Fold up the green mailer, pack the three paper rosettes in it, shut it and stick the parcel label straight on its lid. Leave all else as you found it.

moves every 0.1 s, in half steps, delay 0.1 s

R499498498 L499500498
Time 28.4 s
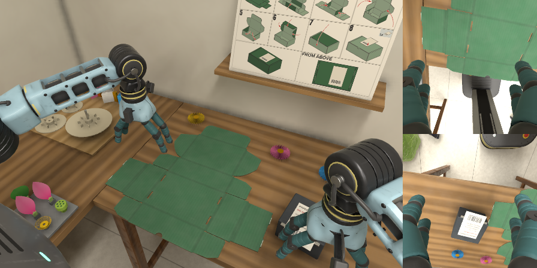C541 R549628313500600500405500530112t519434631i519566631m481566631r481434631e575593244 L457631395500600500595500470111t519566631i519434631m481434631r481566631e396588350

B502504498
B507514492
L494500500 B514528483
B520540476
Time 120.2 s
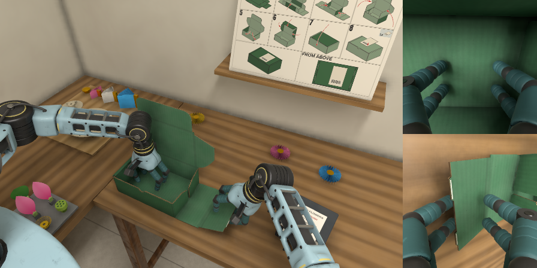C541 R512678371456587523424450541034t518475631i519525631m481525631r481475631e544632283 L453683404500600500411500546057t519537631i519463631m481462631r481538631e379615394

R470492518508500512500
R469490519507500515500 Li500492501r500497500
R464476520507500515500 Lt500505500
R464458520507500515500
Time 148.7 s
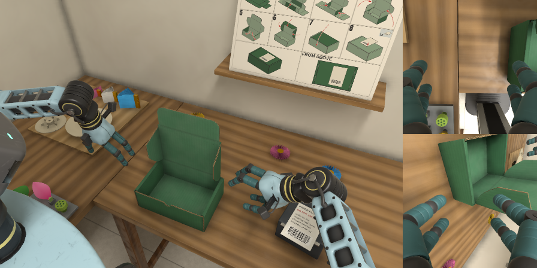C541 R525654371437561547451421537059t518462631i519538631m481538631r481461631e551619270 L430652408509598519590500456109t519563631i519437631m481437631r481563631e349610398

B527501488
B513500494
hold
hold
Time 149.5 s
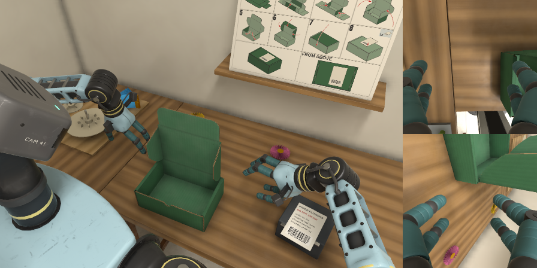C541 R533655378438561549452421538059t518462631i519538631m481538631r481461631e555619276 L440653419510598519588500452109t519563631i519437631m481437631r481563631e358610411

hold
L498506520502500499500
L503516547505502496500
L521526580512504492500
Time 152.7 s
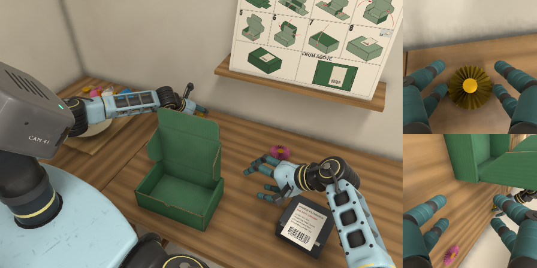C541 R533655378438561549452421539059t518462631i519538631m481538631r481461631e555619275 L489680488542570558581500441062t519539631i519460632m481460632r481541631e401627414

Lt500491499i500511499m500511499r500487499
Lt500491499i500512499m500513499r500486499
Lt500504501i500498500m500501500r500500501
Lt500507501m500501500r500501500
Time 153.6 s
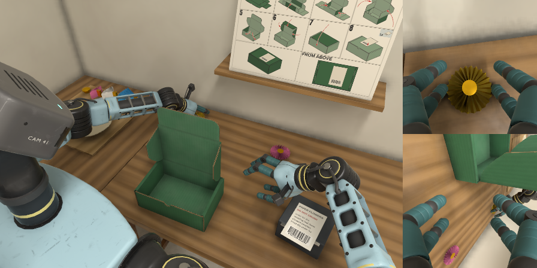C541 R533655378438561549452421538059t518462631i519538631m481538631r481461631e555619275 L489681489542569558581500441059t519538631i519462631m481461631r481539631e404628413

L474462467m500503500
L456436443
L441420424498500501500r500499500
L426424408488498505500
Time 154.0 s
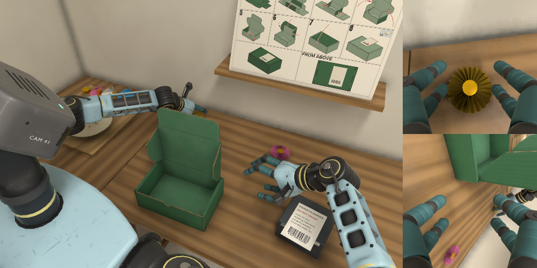C541 R533655378438561549452421538059t518462631i519538631m481538631r481461631e555619275 L486676484542569558581500441059t519538631i519462631m481461631r481539631e397625415

L416438398478494511500
L409454391467492517500r500498500
L405464386464492520500m500502499
L404468385463492521500
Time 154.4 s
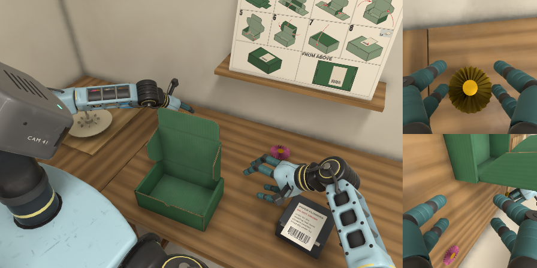C541 R533655378438561549452421538059t518462631i519538631m481538631r481461631e555619275 L473666468538576553582499443059t519538631i519462631m481462631r481539631e379620416

L401470384461492523500
L402470386461490523500e441470487
L402472386461490523500r500497500
L404472385461490523500m500501500
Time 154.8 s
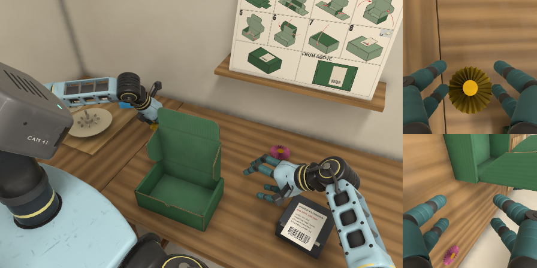C541 R533655378438561549452421538059t518462631i519538631m481538631r481461631e555619276 L457661449526589537585497448059t519538631i519462631m481462630r481539631e368615414

L406474381460492521500
L413474377464492520500m500501501
L422478372469492519500
L437482367473492518500
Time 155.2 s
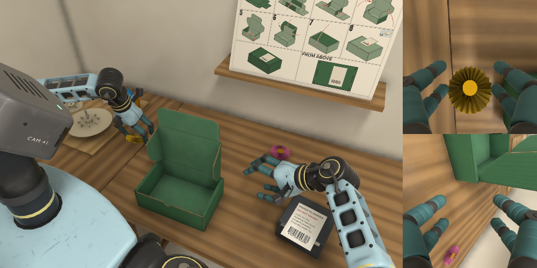C541 R533655378438561549452421538059t518462631i519538631m481538631r481461631e555619276 L441657429514597519588496453059t519538631i519462631m481462631r481539631e358612411

L453486362475494516500
L483490360479494515500e522488510
L515494361482496513500e562486526
L555500377487496509500e602486539
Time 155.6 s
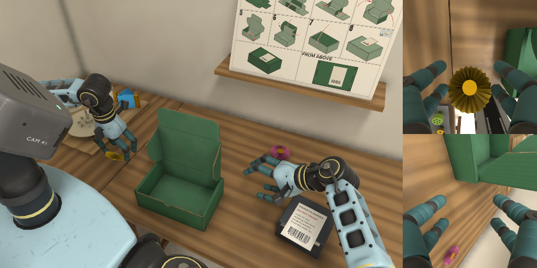C541 R533655378438561549452421538059t518462631i519538631m481538631r481461631e555619276 L433654406505600506590498457059t519538631i519462631m481461631r481538631e355611410

L588506396
L613508414494500502500
L626510426497500500500
L624510442505500496500
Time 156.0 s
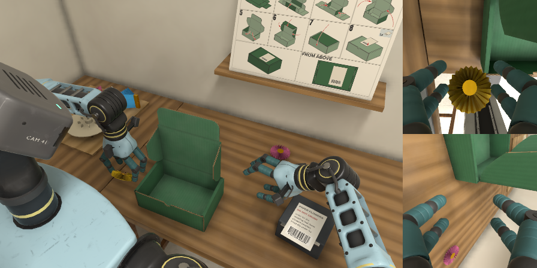C541 R533655378438562549452421539059t518462631i519538631m481538631r481461631e555619276 L445655388500600501591500459059t519538631i519462631m481462631r481538631e375609416

L614510458516500491500
L594508483533500483500
L578506505546500477500m500502499
L567504519553500473500
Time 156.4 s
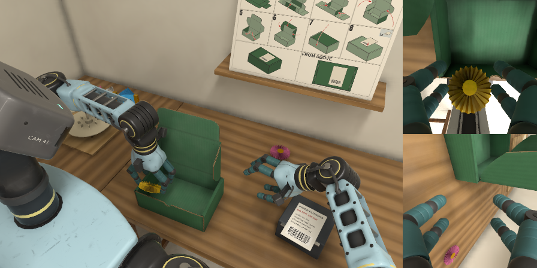C541 R534655378438561549452421539059t518462631i519538631m481538631r481461631e555619276 L464657381502600509591501459059t519538631i519462631m481462631r481538631e398608416

L562504523555502472500
L552504521549502474500
L540502516538502480500
L525500510524500488500
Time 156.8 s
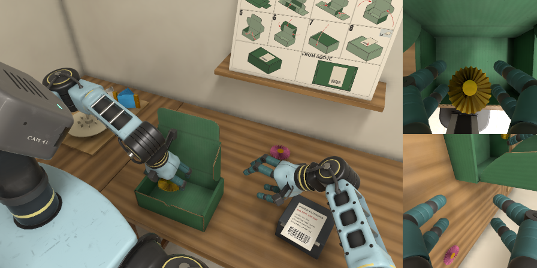C541 R533655378438561549452421538059t518462631i519538631m481538631r481461631e555619276 L475658385516591538591501459059t519538631i519462631m481462631r481538631e408604413

L511500504512500492500m500501500
hold
Lm500501501
Lr500499500
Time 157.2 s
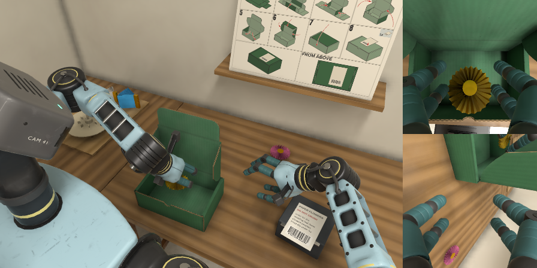C541 R533655378438561549452421538059t518462631i519538631m481538631r481461631e555619276 L479658386521586547591500459059t519538631i519462631m481462631r481538631e411603412

hold
hold
L497506500
L498516501
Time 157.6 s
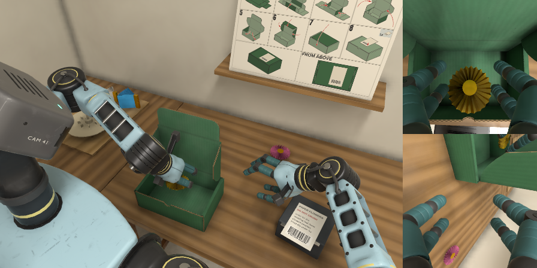C541 R533655378438561549452421538059t518462631i519538631m481538631r481461631e555619276 L479658386521586547591500459059t519538631i519462631m481462631r481538631e411603412

L497534503
L498548504
L497560503
L498564504m500501499
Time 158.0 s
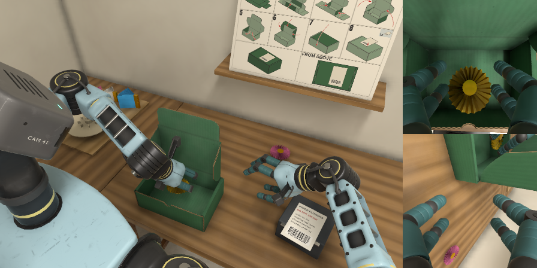C541 R533655378438561549452421538059t518462631i519538631m481538631r481461631e555619276 L479664387521586547591500459059t519538631i519462631m481462631r481538631e411605412

L498566501
L498566501
L498560501
L497548503m500501500
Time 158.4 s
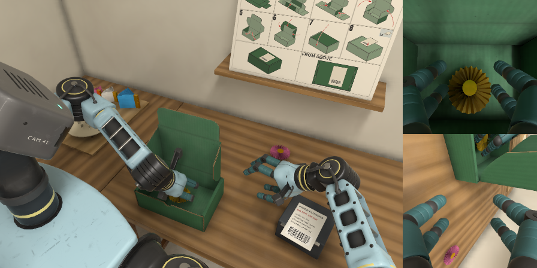C541 R533655378438561549452421538059t518462631i519538631m481538631r481461631e555619276 L479675388521586547591500459059t519538631i519462631m481462631r481538631e413610412

L497532500
L497516500
hold
hold
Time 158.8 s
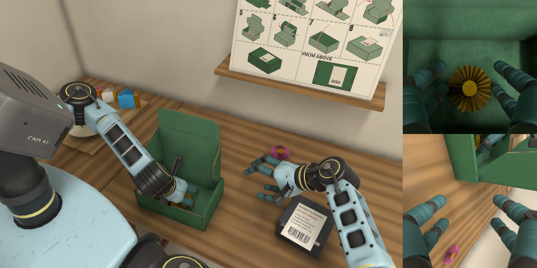C541 R533655378438561549452421538059t518462631i519538631m481538631r481461631e555619276 L479681388521586547591500459059t519538631i519462631m481462631r481538631e413614412

hold
R495494494508490485500t500493500i500507500m500507500r500493500 Lt500507500i500492500m500494501r500507500
R494490487519480470500t500481500i500519500m500519500r500482500 Lt500510500i500490500m500489501r500512500
R490490477532464449500t500478500i500525500m500524500r500476500
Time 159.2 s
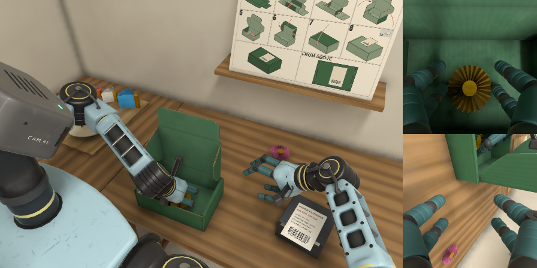C541 R533654378439563549448422535065t518459631i519540631m481540631r481459631e555619275 L479681388521586547591500459066t519541631i519459631m481460631r481540631e413614412

R488492468544452431500t500482500i500520500 L496496498m500494500r500506500
R484494463547442420500 L497476497498500501500
R483494462548438414500 L497452497497500503500
R483498462542434414500 L493418495493500504500i500499500e484454506
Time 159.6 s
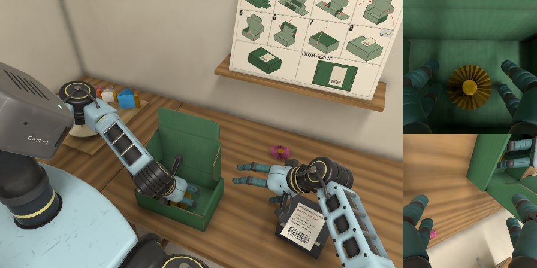C541 R532654373452572550416445500109t518438631i519563631m481562631r481437631e554616270 L479679388521586546591500459079t519548631i519453631m481452632r481548631e413613412

R486498462537432413500 L485396492485500507500
R489492465531430413500 L459400480463500516500
R496486474528428413500 L431416472441500527500
R520484499521426414500 L406438470431500530500
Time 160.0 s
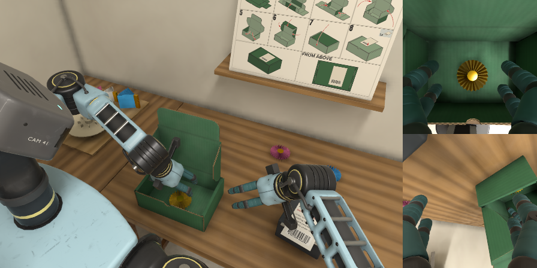C541 R531653367472581552410496457110t518437631i519563631m481563631r481437631e552613263 L475664385516592535591500459079t519548631i519452631m481452632r481548631e409606413

R543486526511424414500 L391454480434502530500
R568492549505422414500 L382468504453500522500
R583496563502422414500 L376478527
R593492568501424415500 L373486545
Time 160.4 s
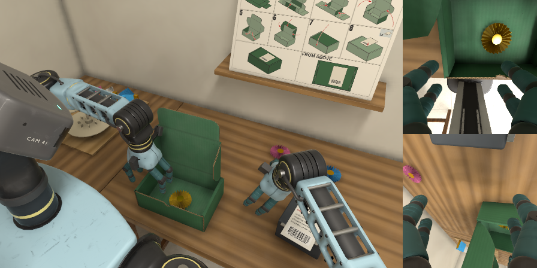C541 R539652371491586550447538424110t518437631i519563631m481563631r481437631e553614267 L457656383502600503591499459079t519548631i519452631m481452632r481548631e392607417

R597490570498426418500e515512579 L374488553497496503500
R609494572492430423500e512506582 L388492554496478498500
R620504576487432427500 L409492554492454491500
R629518577481434429500 L433494554489426484500
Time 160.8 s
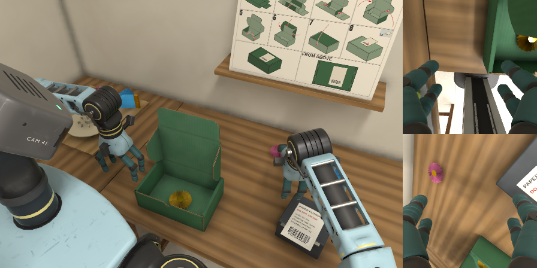C541 R557651383510587548505548412110t518437631i519563631m481563631r481437631e556617280 L438654391502600499594498465079t519548631i519452631m481452632r481548631e367609414

R630530578478436432500 L452494554486406480500
R629542577476436431500 L463496552480396480500e407502443
R627550575473440434500 L468496551475392480500
R609558562475448443500 L471496549471390478500
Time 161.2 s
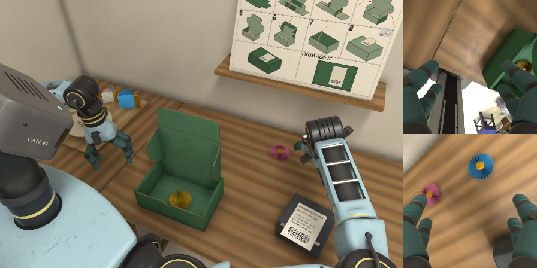C541 R579656396526586543553525419110t518437631i519563631m481563631r481437631e557618295 L430653400516599494597486518079t519548631i519452631m481452632r481548631e348611405

R586560548481460456500 L474498543469392479500
R552544527489476472500 L485500534463394482500
R526524512495488485500 L494500524456396482500
L502502514452396483500
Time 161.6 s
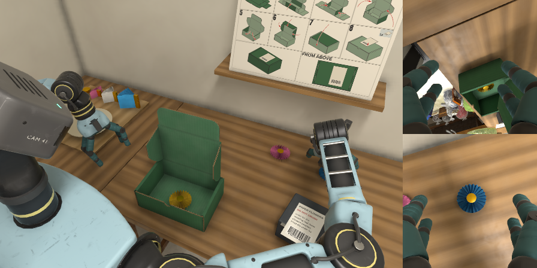C541 R593664404537584541573501432110t518437631i519563631m481563631r481437631e554620306 L427653408532594490565485574079t519548631i519452631m481452632r481548631e336611395

L506502510449398483500
L509504508443400486500
R499500498 L509504508439404487500
L511504509434406488500
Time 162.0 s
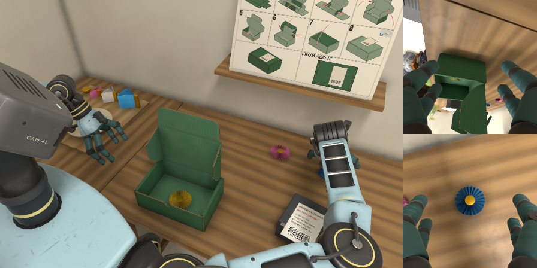C541 R593665404537583541574500433110t518437631i519563631m481563631r481437631e554620307 L429653409548587486511510599079t519548631i519452631m481452632r481548631e332612390

L509504508431408488500
L509504508427410489500
L509504508423414490500
L509504508420418492500
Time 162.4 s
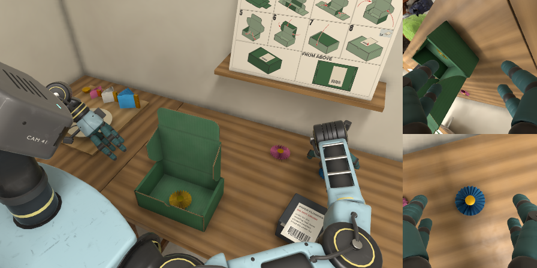C541 R593665404537583541574500433110t518437631i519563631m481563631r481437631e554620307 L431654411562576482463549579079t519548631i519452631m481452632r481548631e329612386

L512504508420424492500
L508504506430436492500
L507502505445450494500
L504500502465468496500
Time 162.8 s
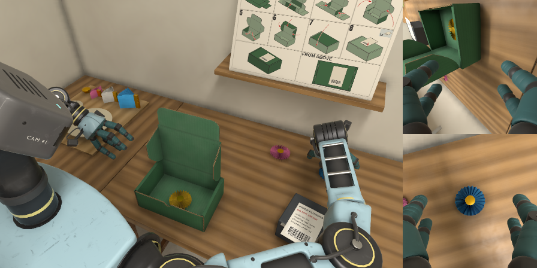C541 R593665404537583541574500433110t518437631i519563631m481563631r481437631e554620307 L433655412574565479442576529079t519548631i519452631m481452632r481548631e328611384

L502500499
hold
hold
hold
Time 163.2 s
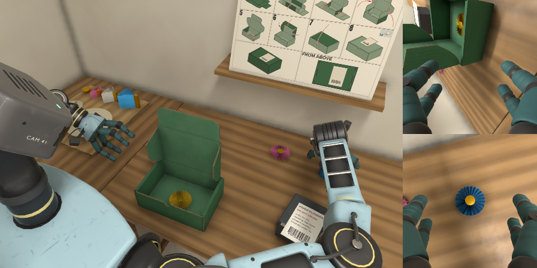C541 R593665404537583541574500433110t518437631i519563631m481563631r481437631e554620307 L433655413576561480440579514079t519548631i519452631m481452632r481548631e327611383

R504510505t500511500i500489500m500489500r500512500
R511522509i500488500
R518540518t500511500i500489500m500489500r500511500
R524552525t500510499i500490499m500490499r500510499
R529560528t500511500i500490500m500490500r500511500
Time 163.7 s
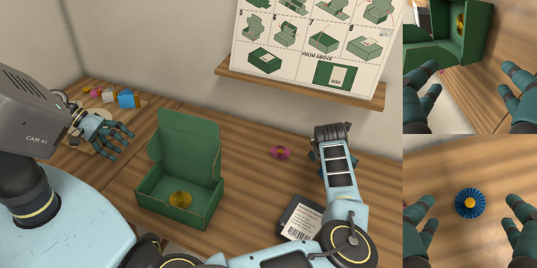C541 R595668406537583541574500433089t518448632i519553632m481553632r481447631e553622310 L433655413576561480440579515079t519548631i519452631m481452632r481548631e327611383

R529562528t500511500i500489500m500489500r500511500
R525552523t500501500i500497500m500497500r500503500
R518542518t500505500i500492500m500492500r500508500
R509524511t500503500i500496500m500496500r500504500
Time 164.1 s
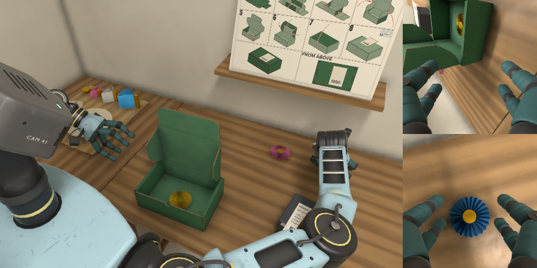C541 R600678411537583541574500433068t518459631i519543631m481542631r481458631e549625318 L433655413576562480440579515079t519548631i519452631m481452632r481548631e327611383

R504510505i500495500m500495500r500505500
Rt500506499i500492499m500491499r500509499
Rt500508499i500488499m500487499r500513499
Rt500499500i500501500m500499500r500501500
